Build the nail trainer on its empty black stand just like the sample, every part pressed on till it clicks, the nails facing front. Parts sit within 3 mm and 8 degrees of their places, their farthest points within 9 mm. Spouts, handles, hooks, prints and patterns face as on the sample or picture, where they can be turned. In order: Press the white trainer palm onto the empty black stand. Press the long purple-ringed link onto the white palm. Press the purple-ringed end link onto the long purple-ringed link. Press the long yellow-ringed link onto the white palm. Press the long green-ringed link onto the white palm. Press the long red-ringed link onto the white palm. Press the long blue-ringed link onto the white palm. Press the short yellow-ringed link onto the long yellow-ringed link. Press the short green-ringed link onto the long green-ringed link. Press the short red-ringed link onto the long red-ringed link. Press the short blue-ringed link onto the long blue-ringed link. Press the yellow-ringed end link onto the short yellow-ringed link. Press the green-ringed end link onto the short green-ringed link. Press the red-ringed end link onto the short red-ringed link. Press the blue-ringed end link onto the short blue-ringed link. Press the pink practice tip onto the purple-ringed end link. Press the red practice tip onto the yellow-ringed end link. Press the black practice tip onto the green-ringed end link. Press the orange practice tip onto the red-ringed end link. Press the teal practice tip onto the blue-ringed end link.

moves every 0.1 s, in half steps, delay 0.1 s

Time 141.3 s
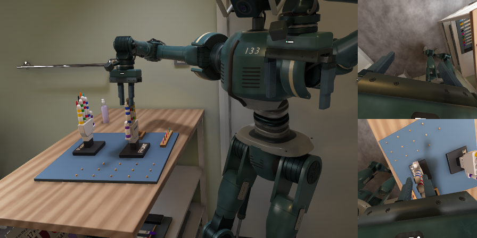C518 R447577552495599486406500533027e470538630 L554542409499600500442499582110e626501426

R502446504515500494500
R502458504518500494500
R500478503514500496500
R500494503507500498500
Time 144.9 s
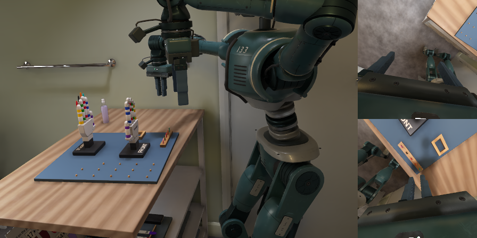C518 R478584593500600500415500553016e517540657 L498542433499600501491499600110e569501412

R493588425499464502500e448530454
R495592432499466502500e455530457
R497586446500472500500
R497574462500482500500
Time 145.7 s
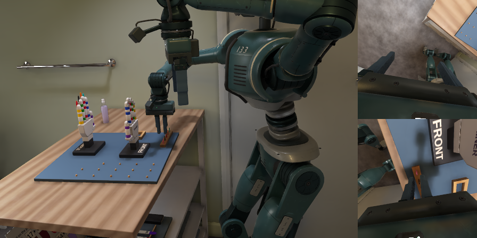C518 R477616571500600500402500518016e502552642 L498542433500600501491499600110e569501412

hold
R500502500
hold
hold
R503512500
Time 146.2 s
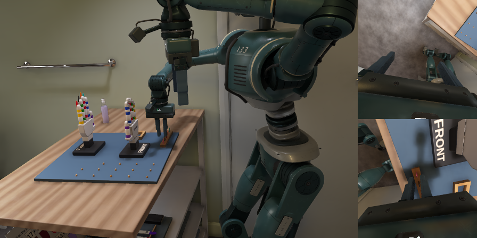C518 R477618571500600500402500517016e502553642 L498542433500600501491499600110e569501412

R503524500
R501530498
R500528500
R500518500
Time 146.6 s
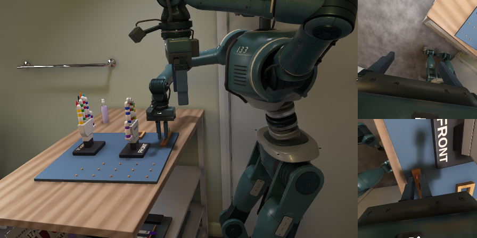C518 R477622571500600500402500518016e502555641 L498542433500600501491499600110e569501412

R500506500
hold
hold
R500500500500500497484
hold
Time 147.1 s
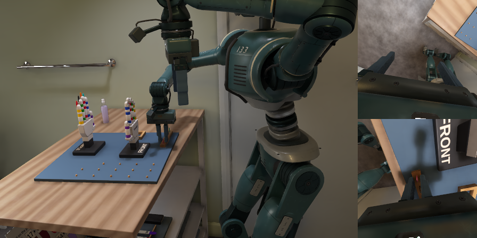C518 R477624571500600500402500517016e502556641 L498542433500600501491499600110e569501412

R500500500500500500500
hold
R500492500
R500476500
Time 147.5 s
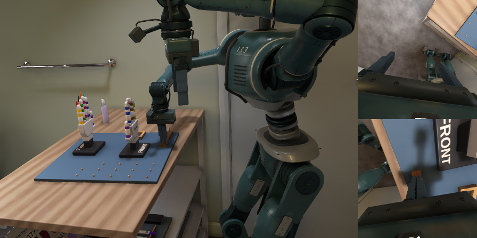C518 R477624571500600500402500517001e502556641 L498542433500600501491499600110e569501412

R500452490
R501428473
R502414453
R498414438
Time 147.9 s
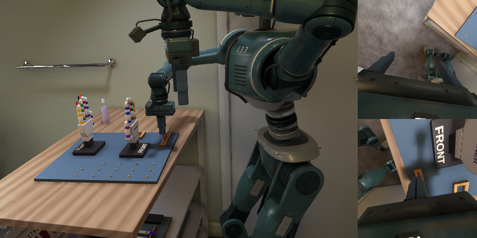C518 R477613567500600500402500518001e501552640 L498542433500600501491499600110e569501412

R492420430e458462444
R483424431
R469424432
R454426438
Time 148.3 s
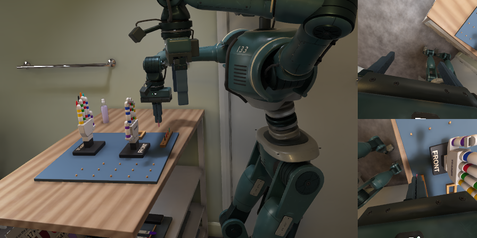C518 R475595553500600500402500517001e492545628 L498542433500600501491499600110e569500412

R438434453
R423442472
R416456487
R422474499499498502500
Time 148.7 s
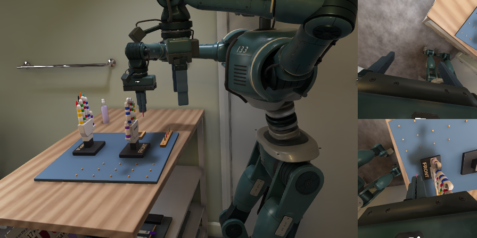C518 R461582544501600500402501518001e487538615 L498542433500600501491499600110e569500412

R434490506
R455504508
R475512506
R489514504500500500500
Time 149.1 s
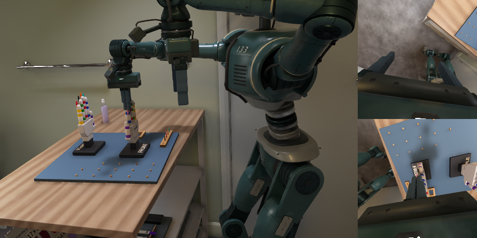C518 R448580545500600500401500517001e485536610 L498542433499600501491499600110e569500412

R496508502
hold
hold
R504512498502494501500
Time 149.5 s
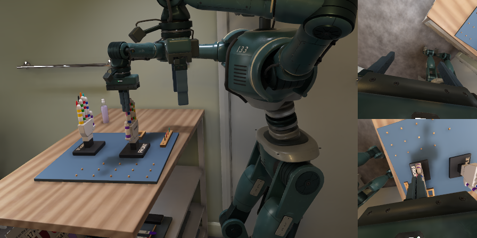C518 R448582545500600500401500517001e485537610 L498542433499600501491499600110e569500412

R505522497500488503500
R504526498499490502500
R500522500500496500500
R497518500
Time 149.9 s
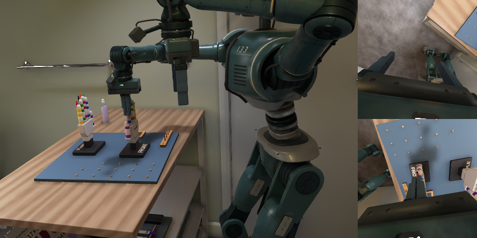C518 R448586545499600500401499511001e485538611 L498542433500600501491499600110e569500412

R494516501
R497518500
R500520500
R500522500
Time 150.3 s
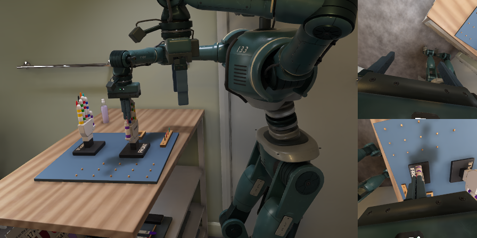C518 R448589545499600500401499511001e485540610 L498542433499600501491499600110e569500412

R500526500
R500526500
hold
R500512500
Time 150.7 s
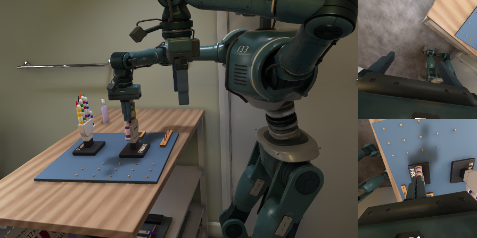C518 R448591545499600500401499511001e485541611 L498542433499600501491499600110e569500412

R500506500
R500504500
hold
hold
R500500500
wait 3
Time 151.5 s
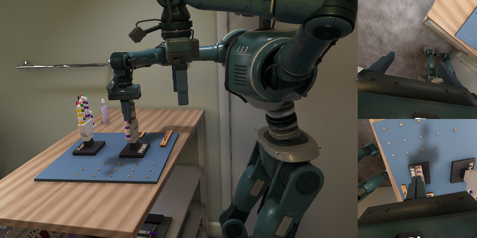C518 R448591545500600500401499511001e485541611 L498542433500600501491499600110e569500412

R500500500500500500515
hold
hold
hold
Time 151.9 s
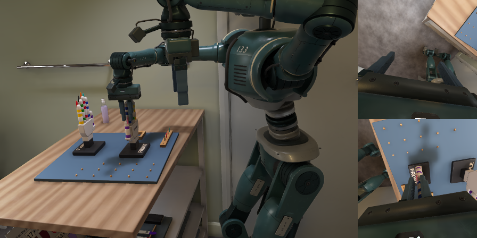C518 R448591545500600500401499511016e485541611 L498542433500600501491499600110e569500412

R500494500
R500482500
R510468497
R531458496
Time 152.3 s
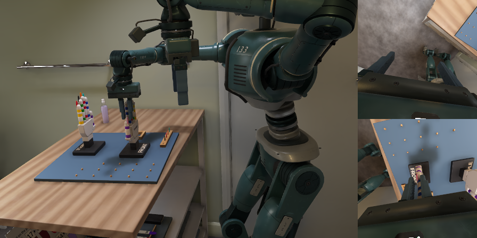C518 R448588545499600500401499511016e485540611 L498542433500600501491499600110e569500412

R555458495
R582470496500502500500
R598492501
R603512512500504500500
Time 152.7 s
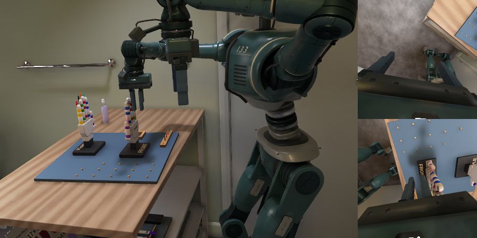C518 R462581544499600500401499511016e486537614 L498542433500600501491499600110e569500412

R597528526
R587542541500504497500
R569552557500504497500
R547558573
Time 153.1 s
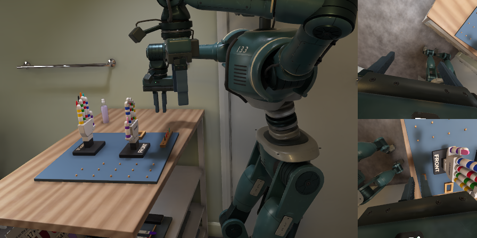C518 R481587551499600500401499514016e490540624 L498542433500600501491499600110e569500412

R526560579501502498500
R509562586501504498500
R495562587
R485562587500502500500
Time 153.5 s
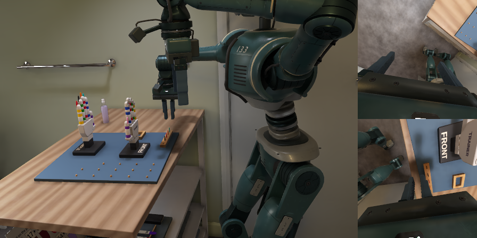C518 R486600568500600500401500516016e500546640 L498542433500600501491499600110e569500412

R478560579500502500500
R477556568
R480548551
R487540533
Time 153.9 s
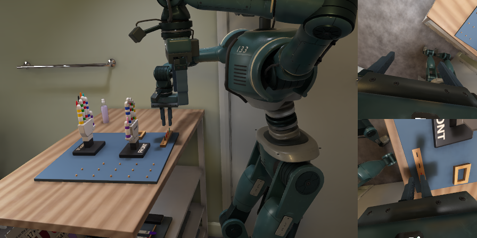C518 R481612584500600500401500517016e512550652 L498542433499600501491499600110e569500412

R492530519
R495518509e502498501
R499508502
hold
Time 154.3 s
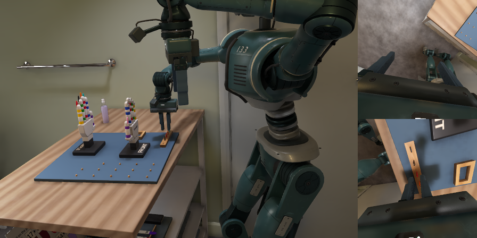C518 R480618588500600500401500517016e515551654 L498542433499600501491499600110e569500412

hold
R500500500
hold
R498506499
R498516499500502500500
R501526498
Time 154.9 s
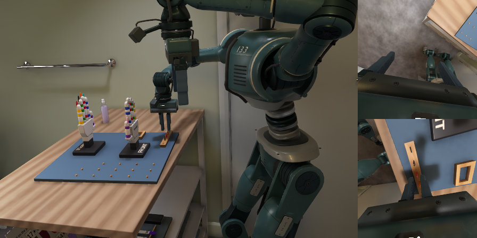C518 R480618587500600500401500517016e514551654 L498542433500600501491499600110e569500412

R500530500
R500526500
R500514500
hold
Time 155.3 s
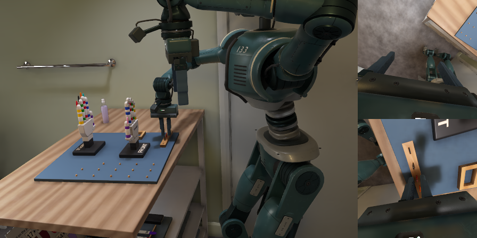C518 R480624587500600500402500518016e514553653 L498542433500600501491499600110e569500412

hold
R500500500500500500484
hold
R500500500
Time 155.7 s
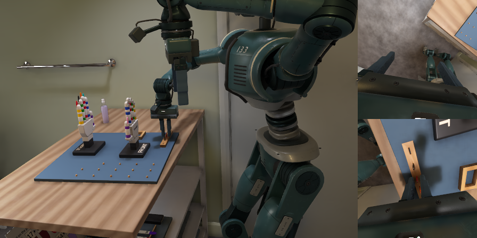C518 R480625587500600500402500518011e514554653 L498542433500600501491499600110e569500412

hold
R500494500
R500480500
R497458498
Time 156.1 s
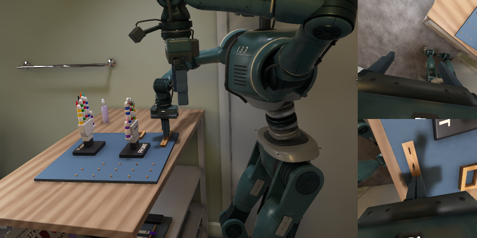C518 R480624587500600500402500518001e514554653 L498542433500600501491499600110e569501412

R491430493
R481410488
R472404481
R464406474
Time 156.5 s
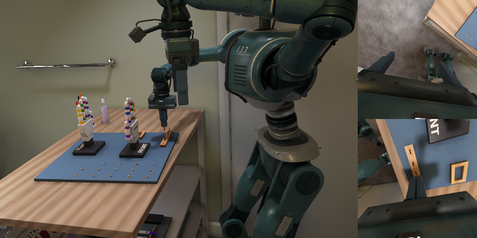C518 R478611586500600500402500518001e513549653 L498542433500600501491499600110e569500412

R460408471e462462470
R456412468500498500500
R452414467
R450416466
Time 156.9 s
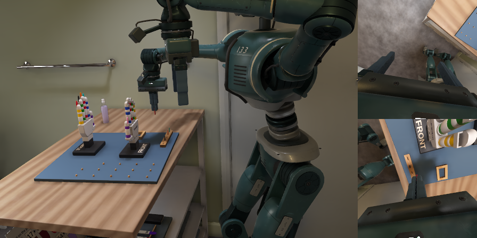C518 R469591580500600500402500518001e505542646 L498542433500600501491499600110e569501412

R447418463
R449426465
R454440468500498500500
R461456472e480466461
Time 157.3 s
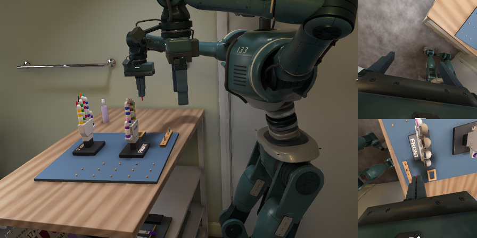C518 R458574572500600500401500517001e497535636 L498542433500600501491499600110e569501412

R470476479e486466469
R478490485e494478482
R489502494e498492493
R496504499
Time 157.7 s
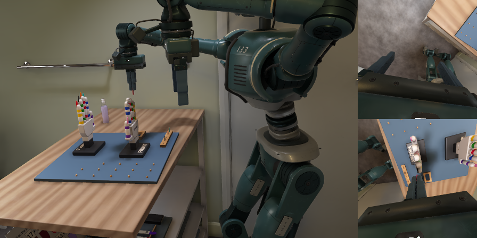C518 R452567568500600500401500516001e493529629 L498542433499600501491499600110e569501412

hold
R500502500
hold
hold
R501510498500502500500
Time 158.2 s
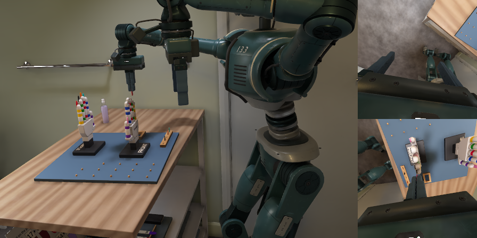C518 R451568568500600500401500516001e493528629 L498542433500600501491499600110e569500412

R505520497
R504524498
R500524500
R497520500
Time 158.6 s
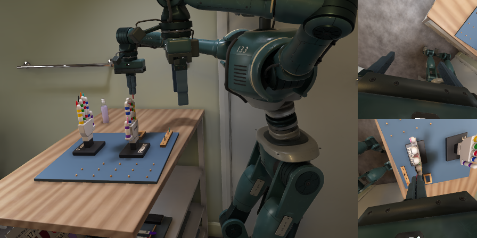C518 R452572567500600500402500517001e493530629 L498542433500600501491499600110e569500412

R496518502
R497516500
R500518500
R500520500
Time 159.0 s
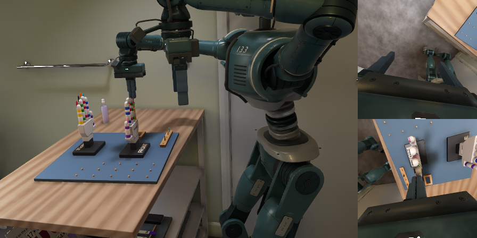C518 R451576567500600500401500517001e493532629 L498542433499600501491499600110e569500412

R500524500
R500524500
hold
R500510500
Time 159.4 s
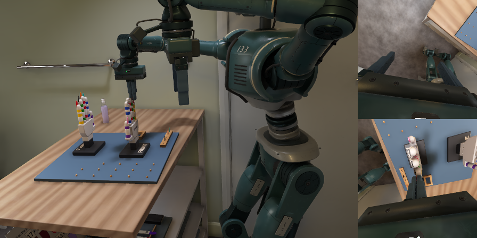C518 R452577567499600500402499517001e493533630 L498542433499600501491499600110e569500412

R500502500
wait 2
R500502500
hold
R500502500498500499515
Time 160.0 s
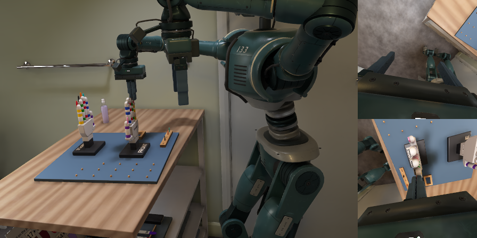C518 R452577567500600500402500517001e493533630 L498542433499600501491499600110e569500412

hold
hold
hold
R498496499
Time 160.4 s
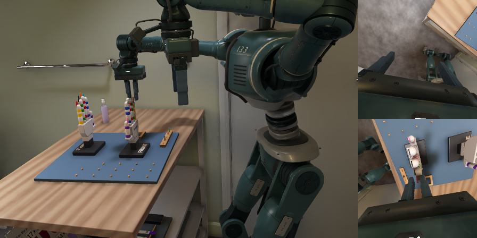C518 R452577567500600500402500517016e493533630 L498542433500600501491499600110e569500412

R500484500
R504470501
R518466509
R535472517
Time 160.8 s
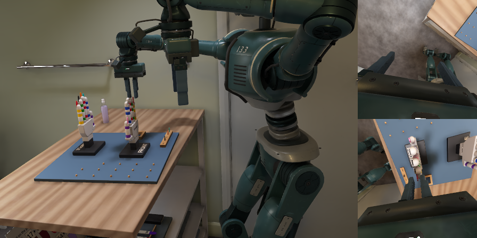C518 R452574567500600499402500517016e493532630 L498542433500600501491499600110e569500412

R555496523
R570526530
R571556533
R563574530
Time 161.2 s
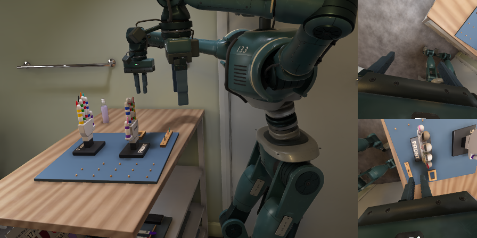C518 R462573572500600500402500517016e498532637 L498542433500600501491499600110e569500412

R553586524
R542594518
R532598515e521534522
R523598510502500501500e514532514
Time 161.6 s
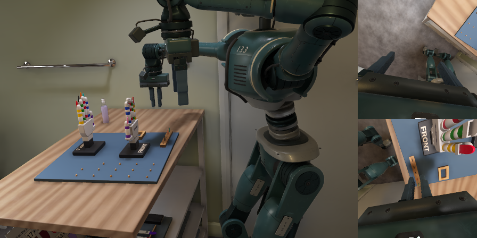C518 R474591577500600499402500517016e505540646 L498542433500600501491499600110e569500412

R515592507e508530506
R509584505
R503562502
R502544501
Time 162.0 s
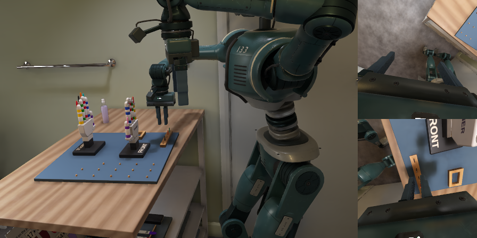C518 R478610579500600500402500517016e507546648 L498542433500600501491499600110e569501412

R502528501
R500520500
hold
R500504500
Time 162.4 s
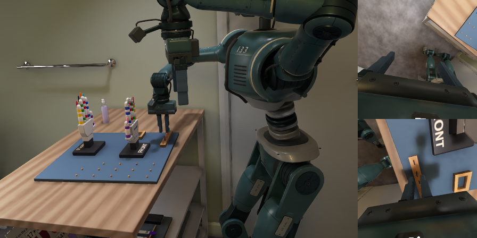C518 R478618579500600500402500517016e507550648 L498542433499600501491499600110e569501412

hold
hold
R503512500501502498500
R503524500
R501530498498502499500
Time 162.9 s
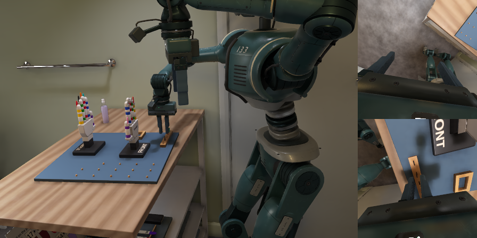C518 R478619579500600500402500518016e507550648 L498542433499600501491499600110e569501412

R500528500
R500516500
hold
R500500500
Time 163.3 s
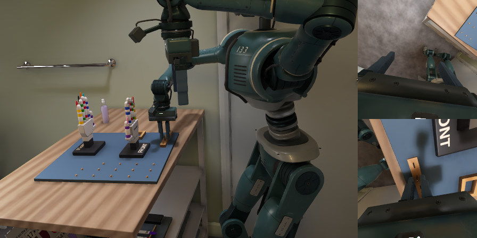C518 R479624579501600500402501519016e507553647 L498542433500600501491499600110e569501412

hold
R500500500500500500484
hold
hold
hold
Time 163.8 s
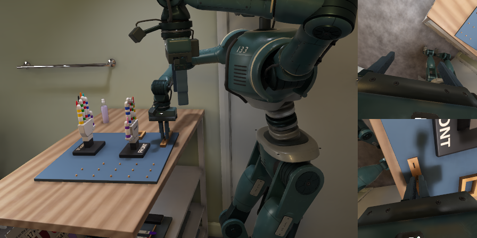C518 R479624579500600500402501519004e507553647 L498542433500600501491499600110e569501412

R500500500
hold
R500498500
R500484500
R500462500
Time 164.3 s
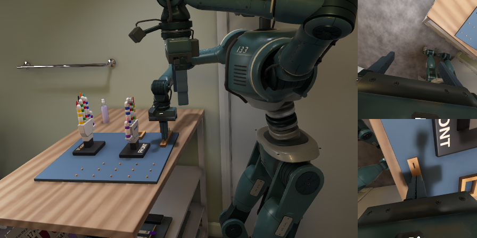C518 R479624579500600500402501519001e507552647 L498542433500600501491499600110e569501412

R495434496
R489410494
R481398488
R475398483e481456485
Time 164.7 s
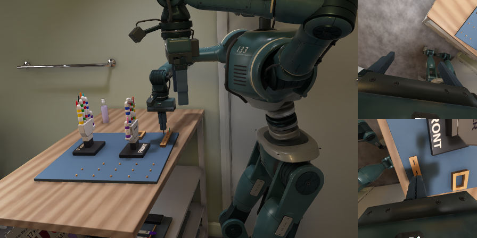C518 R477611579500600500402500519001e507548648 L498542433500600501491499600110e569501412

R468400480e473454476
R460402476e472454468
R455406473500498500500
R450408470
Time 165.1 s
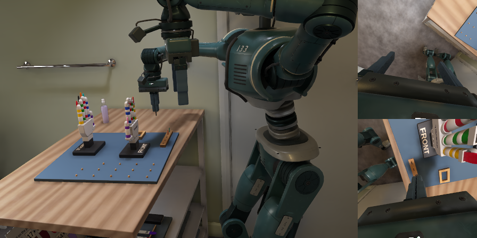C518 R471590574500600500402500519001e502538643 L498542433499600501491499600110e569500412

R446410468
R445418467
R446432468500498500500
R451448472
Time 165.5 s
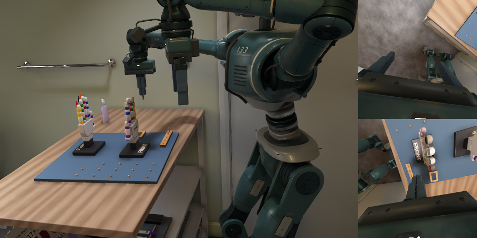C518 R460571568500600500402500518001e495530633 L498542433500600501491499600110e569501412

R460470476
R472490483
R485500490
R494506498
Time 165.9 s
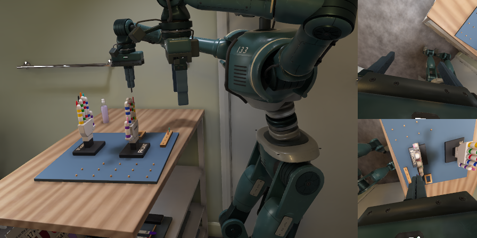C518 R451564563501600500401501517001e491527624 L498542433499600501491499600110e569501412

hold
hold
hold
R503510500
